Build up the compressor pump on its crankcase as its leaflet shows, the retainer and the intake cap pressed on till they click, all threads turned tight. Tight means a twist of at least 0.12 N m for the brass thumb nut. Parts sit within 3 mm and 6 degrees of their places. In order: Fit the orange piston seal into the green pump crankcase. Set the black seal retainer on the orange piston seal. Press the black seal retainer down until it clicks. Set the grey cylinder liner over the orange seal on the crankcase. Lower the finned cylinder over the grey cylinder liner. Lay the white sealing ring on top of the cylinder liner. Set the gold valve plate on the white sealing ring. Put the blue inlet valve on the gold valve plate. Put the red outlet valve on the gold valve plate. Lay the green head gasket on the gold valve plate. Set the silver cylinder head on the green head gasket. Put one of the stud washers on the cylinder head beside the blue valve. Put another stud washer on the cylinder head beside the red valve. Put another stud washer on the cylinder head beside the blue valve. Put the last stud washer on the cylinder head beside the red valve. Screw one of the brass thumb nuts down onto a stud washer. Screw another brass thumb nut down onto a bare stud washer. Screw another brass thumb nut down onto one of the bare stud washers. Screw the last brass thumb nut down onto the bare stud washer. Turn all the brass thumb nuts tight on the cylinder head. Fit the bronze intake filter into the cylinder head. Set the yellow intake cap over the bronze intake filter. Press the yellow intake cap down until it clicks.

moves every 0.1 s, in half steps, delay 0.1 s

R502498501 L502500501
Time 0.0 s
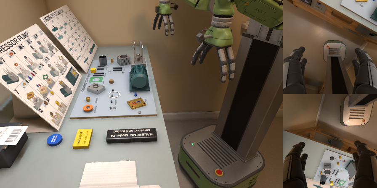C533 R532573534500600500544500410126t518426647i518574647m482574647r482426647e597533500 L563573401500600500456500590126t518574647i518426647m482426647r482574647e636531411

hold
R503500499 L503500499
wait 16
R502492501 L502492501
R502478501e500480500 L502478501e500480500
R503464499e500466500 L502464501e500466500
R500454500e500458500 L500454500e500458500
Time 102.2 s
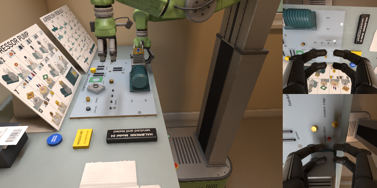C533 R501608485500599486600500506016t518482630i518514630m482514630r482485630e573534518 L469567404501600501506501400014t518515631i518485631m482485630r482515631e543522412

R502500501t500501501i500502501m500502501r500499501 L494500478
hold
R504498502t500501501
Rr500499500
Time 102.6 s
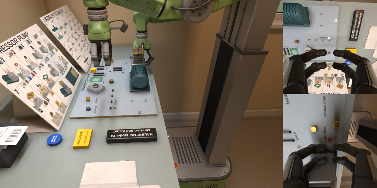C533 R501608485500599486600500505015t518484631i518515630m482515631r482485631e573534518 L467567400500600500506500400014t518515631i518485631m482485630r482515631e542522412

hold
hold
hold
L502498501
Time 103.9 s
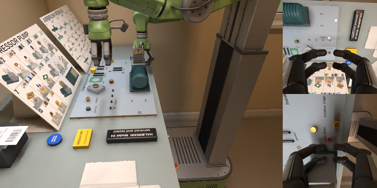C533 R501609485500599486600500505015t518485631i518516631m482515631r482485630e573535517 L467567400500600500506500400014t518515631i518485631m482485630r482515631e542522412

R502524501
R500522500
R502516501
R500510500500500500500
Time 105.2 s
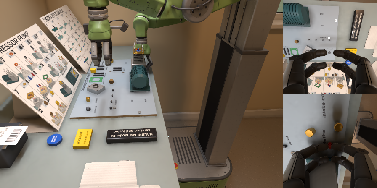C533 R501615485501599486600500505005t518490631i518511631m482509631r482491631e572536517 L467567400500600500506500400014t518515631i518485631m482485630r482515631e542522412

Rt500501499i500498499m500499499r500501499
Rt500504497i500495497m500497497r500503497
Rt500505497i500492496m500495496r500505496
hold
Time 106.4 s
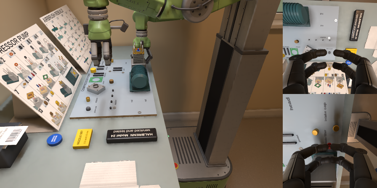C533 R500602490500599486600500502003t518490630i518509630m482506629r482494629e576532517 L467567400500600500506500400014t518515631i518485631m482485630r482515631e542522412

R500408526508572490500e497492497
R500422511509590489500e494506500 Le500486500
R500436500508598490500
R500442496510600491500
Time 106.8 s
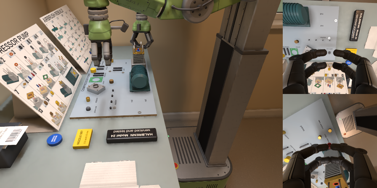C533 R500584495500600491587496450003t518490630i518509630m482506629r482494629e575531517 L467567400500600500506500400014t518515631i518485631m482485630r482515631e542520412

R502448494509600493500
R501446492509600495500
R502450490508600497500
R501456487509600499500
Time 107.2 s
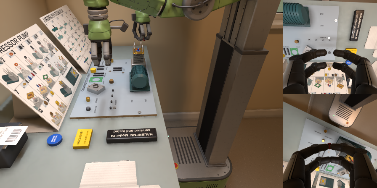C533 R500573494500600497532498405003t518490630i518509630m482506629r482494629e571530517 L467567400500600500506500400014t518515631i518485631m482485630r482515631e542520412

R499464482509600499500
R496470479508598501500
R494476472507598503500
R494482467507598505500
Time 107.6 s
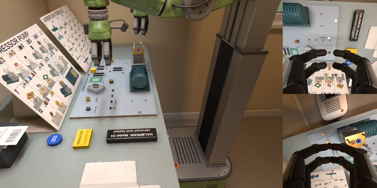C533 R499566490500600504461504408003t518490630i518509630m482506629r482494629e566529515 L467567400500600500506500400014t518515631i518485631m482485630r482515631e542520412

R492488462508600508500
R491494459507598509500
R490498457507592509500
R491502459505582509500
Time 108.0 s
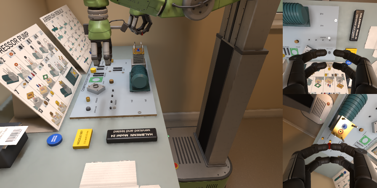C533 R497564482499599510411504455003t518490630i518509630m482506629r482494629e560526512 L467567400500600500506500400014t518515631i518485631m482485630r482515631e542520412

R493502469503560508500
R497502481501538507500
R501500492500520504500 L502498501
Re502476501
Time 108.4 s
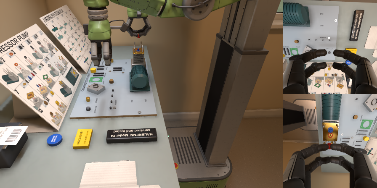C533 R496564476499599514400500493003t518490630i518509630m482506629r482494629e557525510 L467567400500600500506500400014t518515631i518485631m482485630r482515631e542520412

R504498502500500500500
hold
hold
hold
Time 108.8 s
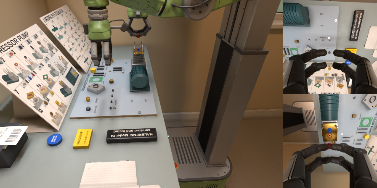C533 R496564476499599514400500494003t518490630i518509630m482506629r482494629e557525510 L467567400500600500506500400014t518515631i518485631m482485630r482515631e542520412

hold
R501510498
R501522498e500512500
R501538498e504522502 Le498498499
R503550499
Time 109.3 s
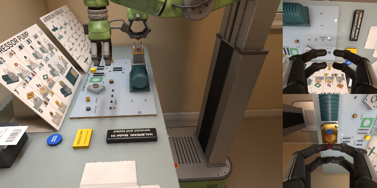C533 R496569475499599514400500494003t518490630i518509630m482506629r482494629e557528510 L467567400500600500506500400014t518515631i518485631m482485630r482515631e542520412

R502550501
R502542501
R502530501
R502520501
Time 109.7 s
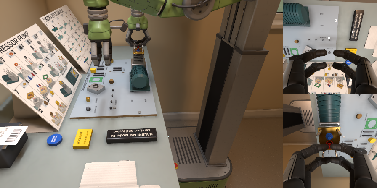C533 R496578475499599514400500494003t518490630i518509630m482506629r482494629e557534510 L467567400500600500506500400014t518515631i518485631m482485630r482515631e542520412

hold
hold
hold
hold
Rt500502499i500497498m500498499r500502499
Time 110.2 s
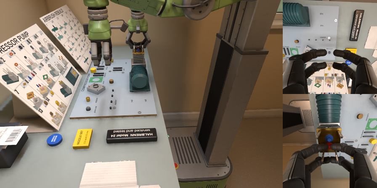C533 R496579475499599514400500494003t518490630i518509630m482506629r482494629e558535510 L467567400500600500506500400014t518515631i518485631m482485630r482515631e542520412

Rt500500499i500499500m500499500r500501500
Rt500499500i500501500m500501500r500499500
Rt500498500i500502500m500502500r500498500
Rt500498500i500502500m500503500r500497500
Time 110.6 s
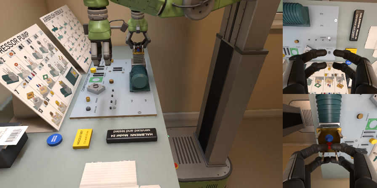C533 R496579475499599514400500494005t518489630i518510631m482507630r482493630e558535510 L467567400500600500506500400014t518515631i518485631m482485630r482515631e542520412

Rt500497500i500503500m500503500r500497500
R502498501t500497500i500504500m500505500r500495500
Rt500498500m500505500r500495500
Rr500496501
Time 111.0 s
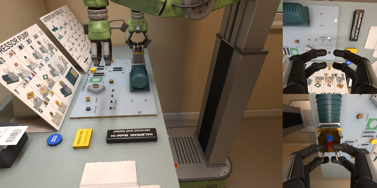C533 R496579475499599514400500494012t518485630i518514631m482511630r482489629e558535510 L467567400500600500506500400014t518515631i518485631m482485630r482515631e542520412

R502494501t500498501i500503500m500505501r500495501
R502480501
R500460500500494500500t500498500
R490440498501480498500
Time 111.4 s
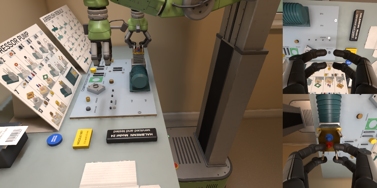C533 R496576475499599514400500494017t518484631i518517631m482516631r482484630e557532510 L467567400500600500506500400014t518515631i518485631m482485630r482515631e542520412

R474440496502460494500
R454462492505430489500
R439490490506408485500
R436508488507398483500
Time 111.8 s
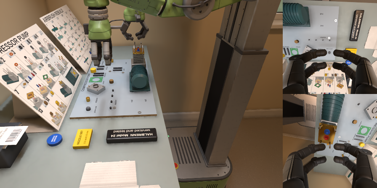C533 R488567474499599516410506457018t518483630i518517631m482517631r482483631e549524505 L467567400500600500506500400014t518515631i518485631m482485630r482515631e542520412

R440520488505396483500
R444532490505396483500
R447542491505396483500
R451546493504396480500
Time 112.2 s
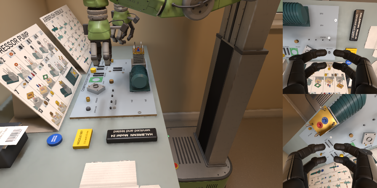C533 R475572472500598520464518409018t518483630i518517631m482517631r482483631e540522499 L467567400500600500506500400014t518515631i518485631m482485630r482515631e542520412

R452548491505398478500
R450548490505398478500
R450548490505398478500
R449550492505398478500
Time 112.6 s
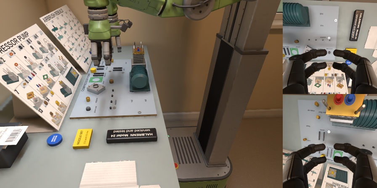C533 R465582470500597524538522410018t518483630i518517631m482517631r482483631e530520494 L467567400500600500506500400014t518515631i518485631m482485630r482515631e542520412

R449550492504398476500e447460471 Le498502499
R450548490504398476500e443462470
R452550491504400476500
R457562493504406476500
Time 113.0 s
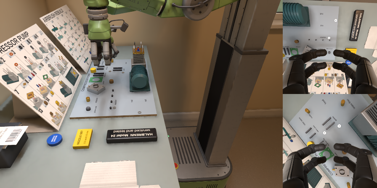C533 R454592468500596527591511460018t518483630i518517631m482517631r482483631e518514488 L467567400500600500506500400014t518515631i518485631m482485630r482515631e542521412

R462560493502424479500
R480552496500456489500
R494536498499482497500
R502518501499496502500
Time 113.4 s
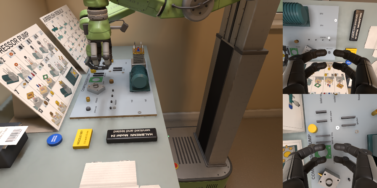C533 R447604467500596529600499503018t518483630i518517631m482517631r482483631e509513483 L467567400500600500506500400014t518515631i518485631m482485630r482515631e542521412

hold
hold
hold
hold
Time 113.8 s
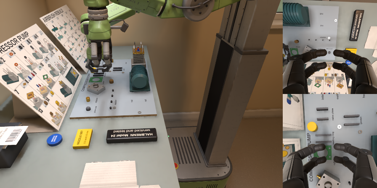C533 R448605466499596529600500504018t518483630i518517631m482517631r482483631e510514483 L467567400500600500506500400014t518515631i518485631m482485630r482515631e542521412

hold
hold
hold
hold
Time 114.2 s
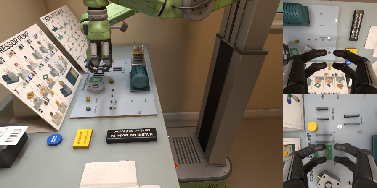C533 R447605466499596529600500504018t518483630i518517631m482517631r482483631e510514483 L467567400500600500506500400014t518515631i518485631m482485630r482515631e542520412

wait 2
Re508522508
R503498503e508522506
Re505516504
hold
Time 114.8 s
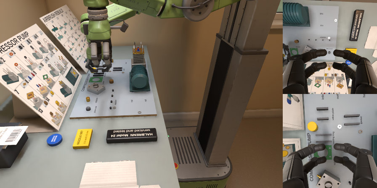C533 R447605466499596529600500504018t518483630i518517631m482517631r482483631e511517484 L467567400500600500506500400014t518515631i518485631m482485630r482515631e542521412

hold
R502506501
R501514503
R503526503500498500500
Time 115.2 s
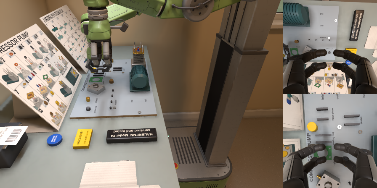C533 R447606467499596529600500504018t518483630i518517631m482517631r482483631e510517484 L467567400500600500506500400014t518515631i518485631m482485630r482515631e542521412

R503534503
R503538503
R501532503
R502524501
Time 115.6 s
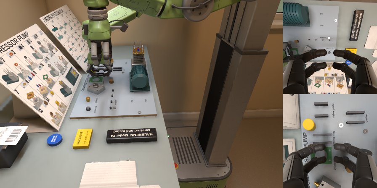C533 R447613467499596530600500505018t518483630i518517631m482517631r482483631e508518482 L467567400500600500506500400014t518515631i518485631m482485630r482515631e542521412

R502516501
hold
hold
Rr500499501
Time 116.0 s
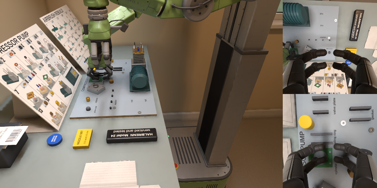C533 R447616467499596529600500505018t518483630i518517631m482517630r482484630e506517482 L467567400500600500506500400014t518515631i518485631m482485630r482515631e542521412

hold
Rt500504500i500497500m500498501r500502501
Rt500505501i500495500m500496501r500504501
Rt500505500i500495500
Rt500504500i500495500m500495500r500505500
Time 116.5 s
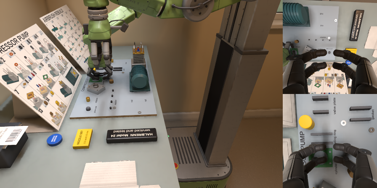C533 R447616467499596529600500505011t518487631i518514631m482515630r482485630e506517482 L467567400500600500506500400014t518515631i518485631m482485630r482515631e542521412

Rt500503500i500495500m500495500r500505500
Rt500503500i500495500m500495500r500505500
Rt500503500i500495500m500500501r500500501
Rt500504500i500495500r500499500
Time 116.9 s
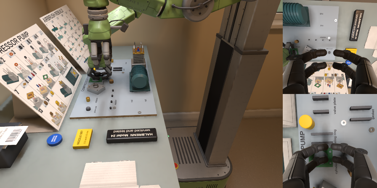C533 R447616467499596529600500505002t518490631i518508631m482513631r482488631e506517482 L467567400500600500506500400014t518515631i518485631m482485630r482515631e542521412

Rt500504500
Rt500502500i500499500m500499500r500501500
Rt500500498i500497497m500496498r500504498
Rt500500498m500496499r500504499
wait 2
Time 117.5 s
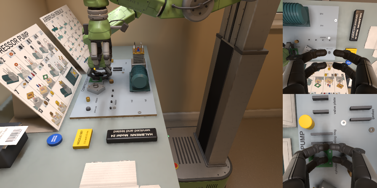C533 R447616467499596529600500505000t518492630i518505630m482512630r482488630e506517482 L467567400500600500506500400014t518515631i518485631m482485630r482515631e542521412

R505488504e510508506
R505468504500498500500e522518514
R503436503500492500500r500504498
R505410504498484499500
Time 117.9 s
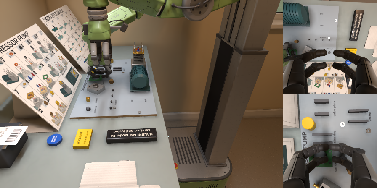C533 R447610467498596529600500507000t518492630i518505630m482512631r482488631e511520484 L467567400500600500506500400014t518515631i518485631m482485630r482515631e542520412

R506388502496476498500
R506376502496470498500i500498499
R503374503498466499500
R503376503499466497500
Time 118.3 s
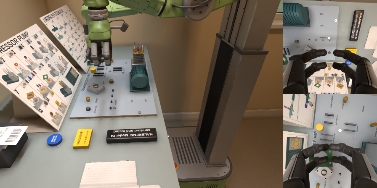C533 R448586467492597525596501527000t518492630i518505630m482512631r482488631e520519489 L467567400500600500506500400014t518515631i518485631m482485630r482515631e542520412

R505376504499466497500
R516382509499464497500
R549420527501460498500
R579466544501458498500
